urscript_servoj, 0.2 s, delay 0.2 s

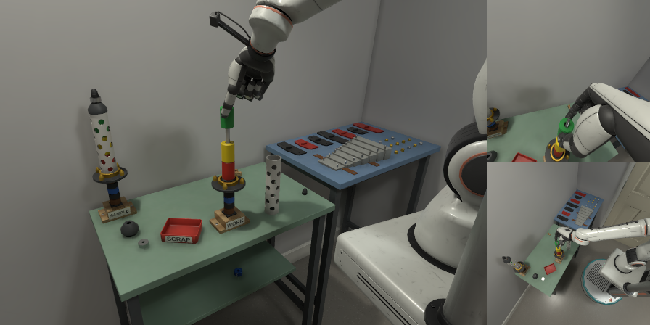R joints -34 -3 118 -53 41 89, 575 273 1098, 19 34 -92, 88 -48 0, 18, tips 22 39 176, 22 93 178, 9 63 89, -14 60 80, -31 59 72. Torso joints 526. Base. Camera -230 553 1330, 84 -34 -42, -38 -93 0
servoj([-0.5948, -0.0451, 2.0577, -0.9249, 0.7185, 1.5522])
rq_move(222)
set_thumb([0.022, 0.039, 0.176])
set_index([0.022, 0.093, 0.178])
set_middle([0.009, 0.063, 0.089])
set_ring([-0.014, 0.060, 0.080])
set_little([-0.031, 0.059, 0.072])
set_torso([0.526])
set_base([0.000, 0.000, 0.0000])

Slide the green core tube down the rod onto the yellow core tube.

servoj([-0.5953, 0.0042, 2.1237, -1.0303, 0.6243, 1.7341])
rq_move(249)
set_thumb([0.021, 0.050, 0.174])
set_index([0.023, 0.082, 0.176])
set_middle([0.009, 0.064, 0.089])
set_ring([-0.015, 0.061, 0.079])
set_base([0.000, 0.000, 0.0001])
